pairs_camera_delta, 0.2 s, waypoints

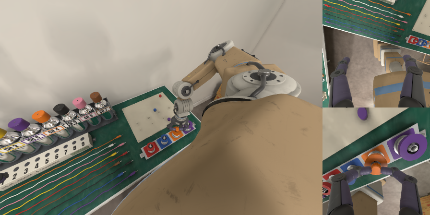R 98 139 662, 0 63 78, 100 -2 2, 17, tips 0 -17 129, 0 16 130. L -331 164 146, 0 63 77, 65 -59 48, 126, tips 0 75 146, 0 -74 147. Base. Head -49 51. Camera 665, 0 -63 -77

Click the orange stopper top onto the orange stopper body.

R: position x=+0 y=-2 z=-2 rotation rx=-0.2 ry=+0.1 rz=+0.0 grip=-16 thumb thumb_x=+0 thumb_y=+25 thumb_z=-18 index index_x=+0 index_y=-38 index_z=-31 | L: position x=+0 y=-1 z=+1 rotation rx=+0.0 ry=+0.0 rz=+0.0 | head pan=+0.1 tilt=+0.0
